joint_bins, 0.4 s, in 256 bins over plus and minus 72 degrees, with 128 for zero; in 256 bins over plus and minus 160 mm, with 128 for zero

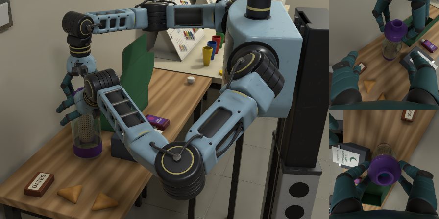R joints 83 14 -77 71 -100 99 -127, 538 -41 215, 0 -1 -100, 100 5 0, 56, tips 19 -35 130, 19 37 131, -19 37 131, -19 -35 131. L joints 48 50 -50 116 -108 58 -94, 510 72 223, 39 -62 -68, -85 -53 1, 111, tips 19 64 131, 19 -64 131, -19 -63 131, -19 64 131. Torso joints 751. Base. Camera 219 1139 827, 5 -88 -48, -100 -7 2

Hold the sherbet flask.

127 128 127 128 127 127 128 93 128 128 128 128 128 128 128 128 128 128 128 128 108 118 129 108 159 100 70 255 128 128 128 128 128 128 128 128 128 128 128 128 128 128 128 128
